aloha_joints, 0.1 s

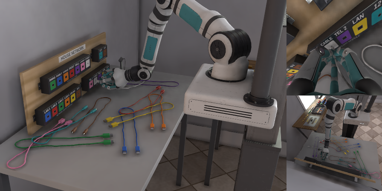R joints 34 62 101 140 55 12, 696 -270 62, 93 1 -37, -37 0 -93, 3, tips 0 -12 145, 10 -3 145, 5 7 146, -5 7 146, -10 -2 146. Torso joints 731. Base. Camera -16 1149 707, 29 -86 -41, -94 -33 3
[0.595, 1.076, 1.769, 2.442, 0.959, 0.202, 0.02, 0.000, -0.012, 0.145, 0.010, -0.003, 0.145, 0.005, 0.007, 0.146, -0.005, 0.007, 0.146, -0.010, -0.002, 0.146, 0.731, 0.000, 0.000, 0.000]

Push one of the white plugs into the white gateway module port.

[0.595, 1.077, 1.769, 2.441, 0.954, 0.203, 0.27, 0.000, 0.019, 0.117, -0.031, 0.010, 0.099, -0.020, -0.028, 0.098, 0.021, -0.029, 0.098, 0.033, 0.010, 0.098, 0.731, 0.000, 0.000, 0.000]
